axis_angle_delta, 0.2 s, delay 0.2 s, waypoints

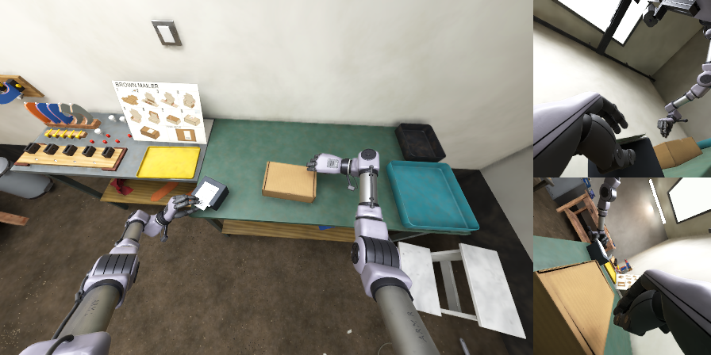R 654 -127 125, 40 46 -79, -19 89 42, 0, tips 15 42 124, 21 52 125, 5 50 125, -12 41 60, -27 39 55. L 433 340 77, 45 -87 -23, -29 10 -95, 34, tips 14 -22 124, 23 -71 125, 5 -71 125, -11 -40 66, -27 -37 59. Base. Head 8 62. Camera 224 9 803, 46 7 -88, 14 -99 0

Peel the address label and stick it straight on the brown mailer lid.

right position: 0.0 0.0 0.0; rotation: 0.48 -0.41 0.77 0.2; thumb: 0.1 0.4 -0.1; index: 0.0 -0.3 -0.1; middle: 0.0 -0.2 -0.1; ring: 0.0 0.0 0.0; little: 0.0 0.0 -0.1
left position: 0.0 0.0 0.0; rotation: 1.00 -0.07 0.02 0.7; gripper: 2.4; thumb: 0.1 -0.5 0.0; index: 0.0 0.5 0.0; middle: 0.0 0.5 0.0; ring: 0.0 0.0 0.0; little: 0.0 -0.1 0.0
base: 0.0 0.0 0.0
head: 0.9 0.1
